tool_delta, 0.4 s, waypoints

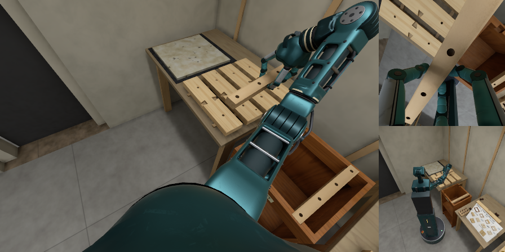R 291 371 456, -12 99 11, 60 16 -79, 38, tips 0 -38 153, 19 11 149, -19 11 149. Base. Camera 728, 0 82 58, 100 0 0

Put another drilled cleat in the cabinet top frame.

R499501499500500500485t500523492i489493494m512493494 B567496438
